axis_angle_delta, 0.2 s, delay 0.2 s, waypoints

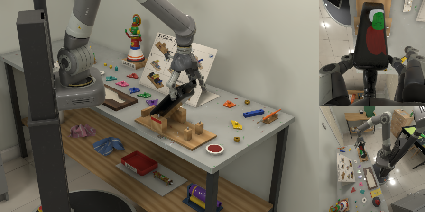R 482 -141 202, -1 1 -100, 87 50 0, 81, tips 0 -56 176, 30 98 176, 0 48 178, -30 98 176. Base. Camera 10 -1711 950, 21 87 -45, 97 -23 -1

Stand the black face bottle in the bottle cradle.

position: 0.9 -1.6 -6.8; rotation: -0.64 -0.36 -0.68 1.0; gripper: 6.6; thumb: 0.0 3.0 -0.4; index: 0.0 0.0 0.0; middle: 0.0 -4.4 -1.2; ring: 0.0 0.0 0.0
base: 0.0 0.0 0.0
